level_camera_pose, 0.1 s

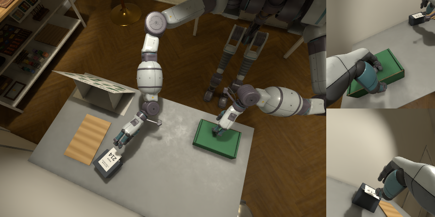R -265 903 162, -55 59 -59, -40 -81 -42, 26, tips 21 34 153, 29 81 154, 6 82 154. L 273 945 281, -18 98 10, 37 -3 93, 48, tips 21 -24 154, 30 -92 154, 6 -92 154. Base. Camera 1893, -4 93 38, 100 5 0
R434726291445559441460419458026t500500500i500500500m500500500 L568736320482598510537497593048t500500500i500500500m500500500 B500500500

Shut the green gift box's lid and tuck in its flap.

R432730290442556440461417460026 L568736320483598511543497590044t500497500i500502501m500502501
